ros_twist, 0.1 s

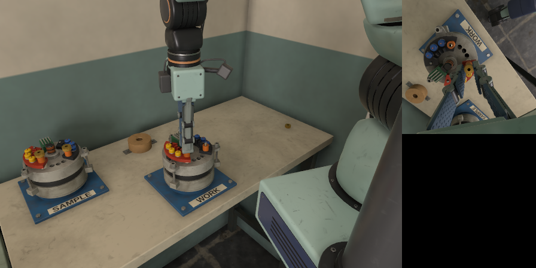R 342 218 156, 0 0 -100, -100 5 0, 18. Base. Camera -203 349 513, 82 -25 -52, -29 -96 0

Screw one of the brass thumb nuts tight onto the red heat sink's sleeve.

twist: {linear: {x: 0.000, y: 0.000, z: 0.000}, angular: {x: 0.01, y: 0.04, z: -2.14}}
gripper: {position: 0.000}
cmd_vel: {linear: {x: 0.000, y: 0.000}, angular: {z: 0.00}}
